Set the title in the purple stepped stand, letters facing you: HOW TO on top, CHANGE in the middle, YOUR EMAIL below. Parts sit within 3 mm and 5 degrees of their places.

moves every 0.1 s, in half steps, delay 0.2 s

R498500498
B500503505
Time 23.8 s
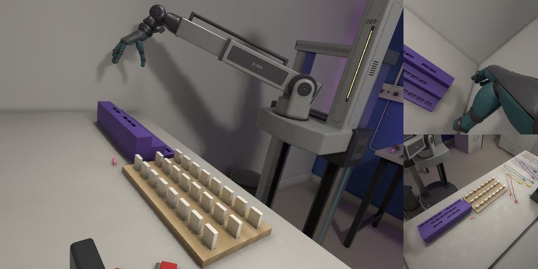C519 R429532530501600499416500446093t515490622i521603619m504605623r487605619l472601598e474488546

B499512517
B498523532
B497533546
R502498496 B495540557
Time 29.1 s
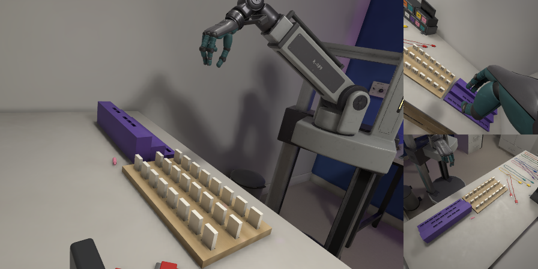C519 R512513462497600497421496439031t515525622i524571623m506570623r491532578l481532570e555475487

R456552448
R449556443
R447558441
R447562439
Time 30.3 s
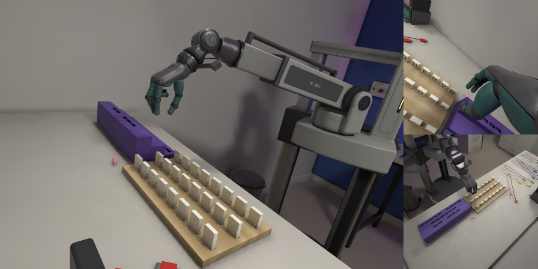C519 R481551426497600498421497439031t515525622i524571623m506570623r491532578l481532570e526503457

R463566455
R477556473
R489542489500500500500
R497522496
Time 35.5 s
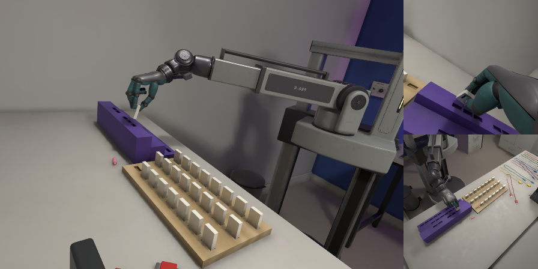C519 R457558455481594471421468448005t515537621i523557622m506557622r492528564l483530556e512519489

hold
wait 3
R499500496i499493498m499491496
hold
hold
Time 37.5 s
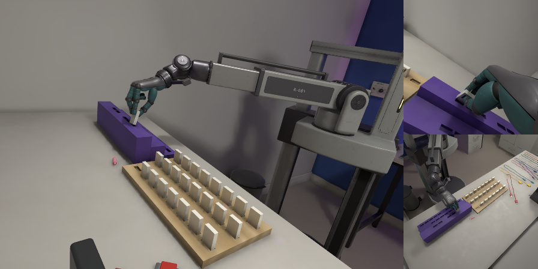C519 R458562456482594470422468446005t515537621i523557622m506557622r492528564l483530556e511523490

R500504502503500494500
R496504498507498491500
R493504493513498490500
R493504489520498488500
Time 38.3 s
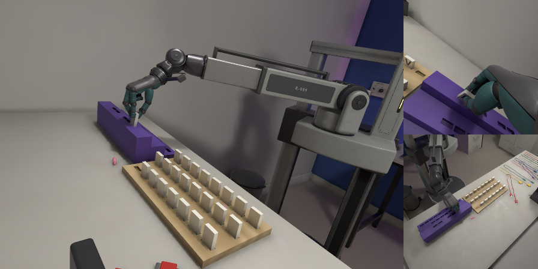C519 R457564455494599485421486441005t515537622i523557622m506557622r492528564l483530556e505519485

R499504492510500499500
hold
R500502498502500500500
hold
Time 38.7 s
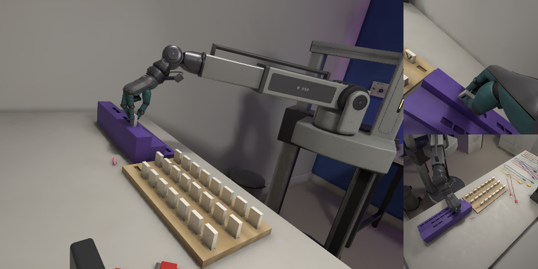C519 R456565454496600495420494440005t514537622i523557622m506557622r492528564l483530556e503517479

hold
R500502498493498509500t500509497i500496499m500495498r500500499
R502502500486500518500t500501500i500499500m500499500r500500499
R504502501488500515500t500499500i500501500m500501500r499500500
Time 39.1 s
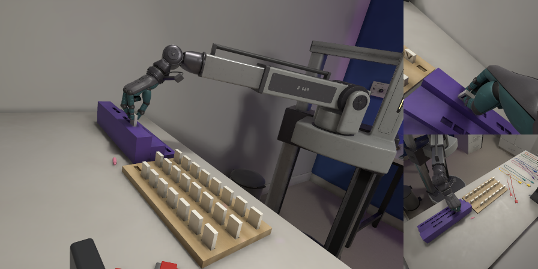C519 R456565453495600495421493439005t514537622i523557622m506557622r492528564l483530556e503517479

Rr499500500
Rt500499499i500501500m500501499r500500499
Ri500501500m500501499r500500499
Rt500496500i500505501m500504500
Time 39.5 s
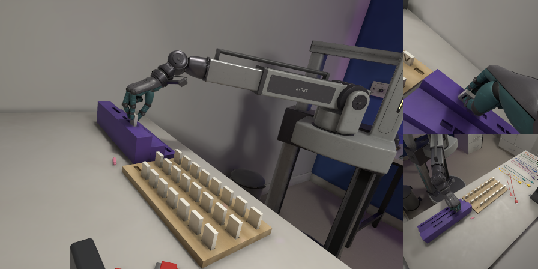C519 R457565454487598488422483440009t514535622i523559622m506559623r492528565l483530556e507520482

R500486498t501495500m500505500r500500503l500499504
R500466498t501497501r500502509l500500508
R506446487i500502500l500500507
R516432470502500498500r500501505l499502509
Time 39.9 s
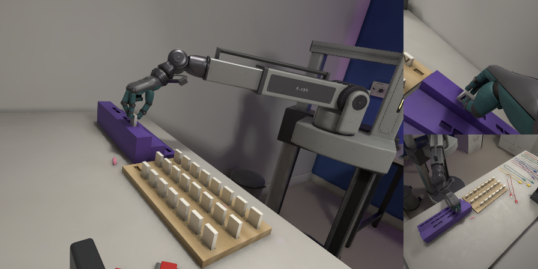C519 R457563453487598488422482440017t515531622i523563623m506563622r492528567l483530558e507519482

R534450442m500501501r499501503
R554484412502500496500r499501503l500501504
R561508397r499501503l500501502
R562518393502500496500r500501502l500501502
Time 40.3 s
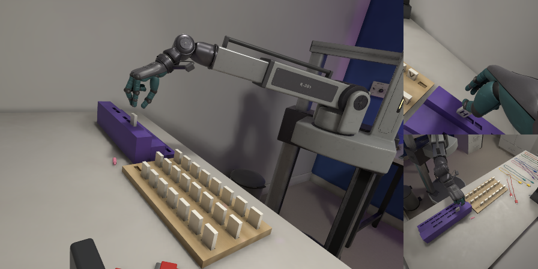C519 R462551444488599489422484440019t515531622i523564623m506564623r492530575l482531568e511509476

R562520395502500496500l500501502
R562520395502500496500
R561518397502500496500
R561518397502500496500
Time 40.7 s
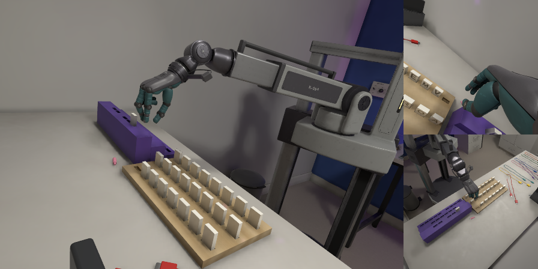C519 R476555421491599492421488440019t515531622i523564623m506565623r491532578l481532570e522511456

R562520395502500496500
R562520395502498496500
R561520397502498496500
R561520397502500496500
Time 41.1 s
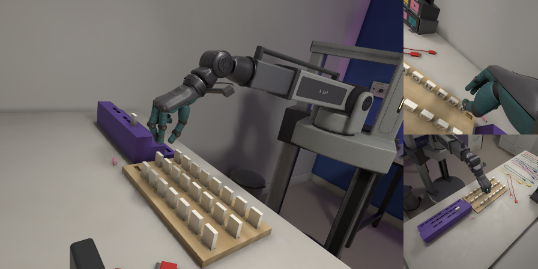C519 R492560395493600494421491439019t515531622i523564623m506565623r491532578l481532570e536514431

R561520397502500496500
R561522397502500496500
R554534408501500496500
R544548427501500496500
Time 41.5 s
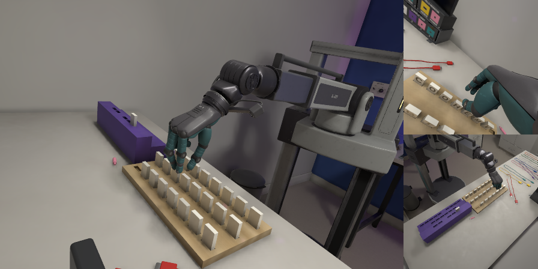C519 R506565372496600497421495439019t515531622i523564623m506565623r491532578l481532570e546517410

R526550453
R511544479
R503530494
hold
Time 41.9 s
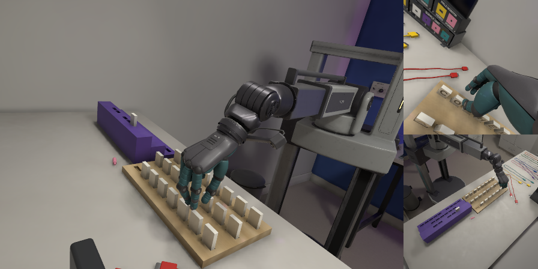C519 R513574361498600498420497440019t515531622i523564623m506565623r491532578l481532570e550523401

hold
hold
hold
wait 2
R498500502
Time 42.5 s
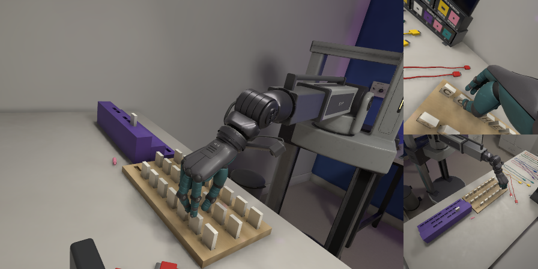C519 R513576361498600497420496439019t515531622i523564623m506565623r491532578l481532570e551526400

hold
hold
R500512500t500502500i500498500m500498500
R500524502t500505500i500494499m500495500
R500526500t500506500i500494499m500494500
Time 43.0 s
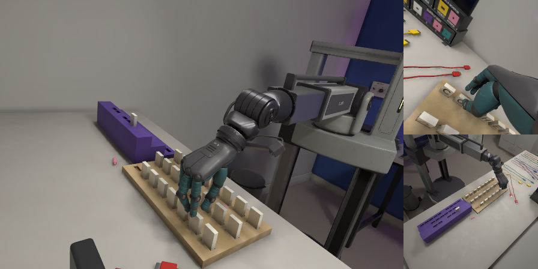C519 R513577361498600497420496439019t515531622i523564623m506565623r491532578l481532570e551526400

R500522500t500505500i500495499m500494500
Rt500505500i500496499m500494500
R498504500t500501499i501500500m500499499
Rt501508497i500498500m500496498r500499499l501500500
